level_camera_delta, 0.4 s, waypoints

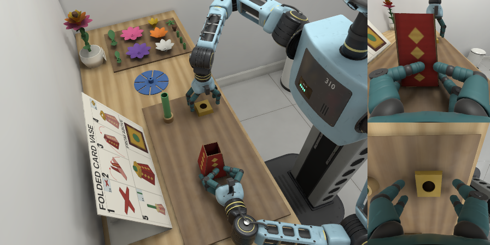R 20 830 755, 0 100 -1, 95 0 31, 90, tips 18 -53 131, 19 53 131, -19 54 131, -19 -53 131. L 61 828 450, -22 18 96, 98 0 22, 12, tips 19 14 109, 19 -14 109, -19 -64 130, -19 27 135. Base. Camera 882, -6 78 62, 100 7 0

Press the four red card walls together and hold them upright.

R499514500500500500478t500512500i500489500m500489500r500512500 L500501499500500500501t500500500i500499499m500507502r500489498 B500500500
